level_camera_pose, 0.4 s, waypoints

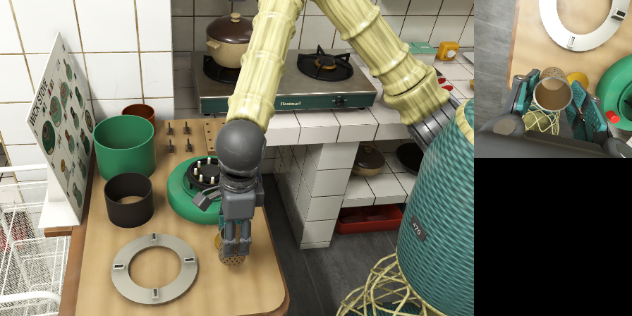R 34 682 589, 0 100 0, -16 0 99, 54. Camera 800, 4 63 78, 100 -6 0
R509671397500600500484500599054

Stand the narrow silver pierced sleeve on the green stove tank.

R500653433501600500484500599045
